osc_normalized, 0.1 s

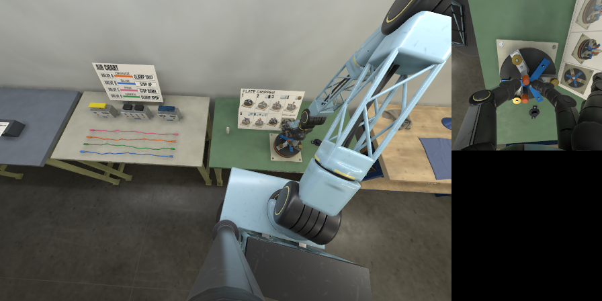R 530 -81 173, 8 2 -100, 98 17 8, 20, tips 0 -24 176, 30 124 158, 0 20 179, -30 125 157. Camera -4 216 1072, 37 9 -92, 23 -97 0

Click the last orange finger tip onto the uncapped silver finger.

[-0.001, 0.005, 0.009, 0.000, 0.000, 0.000, 0.86, 0.000, 0.012, -0.002, 0.000, 0.000, 0.000, 0.000, -0.017, 0.000, 0.000, 0.000, 0.000]
